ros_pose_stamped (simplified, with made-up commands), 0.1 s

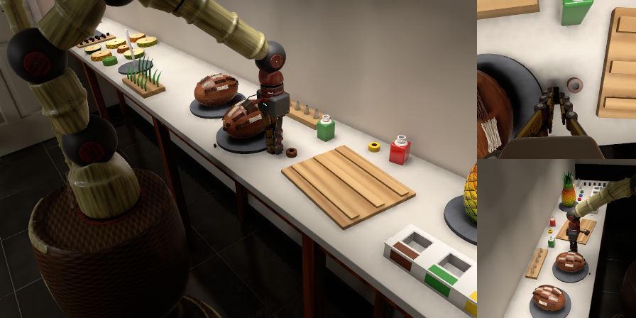R 522 -38 870, 0 0 -100, 10 -100 0, 11. Base. Camera 40 -921 1510, 31 77 -55, 89 -44 -11
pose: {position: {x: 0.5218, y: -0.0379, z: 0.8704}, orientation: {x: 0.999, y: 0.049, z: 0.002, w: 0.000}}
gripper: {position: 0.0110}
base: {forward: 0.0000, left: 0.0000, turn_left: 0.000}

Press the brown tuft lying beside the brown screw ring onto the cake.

pose: {position: {x: 0.5218, y: -0.0381, z: 0.8773}, orientation: {x: 0.999, y: 0.051, z: 0.002, w: 0.000}}
gripper: {position: 0.0090}
base: {forward: 0.0000, left: 0.0001, turn_left: 0.000}
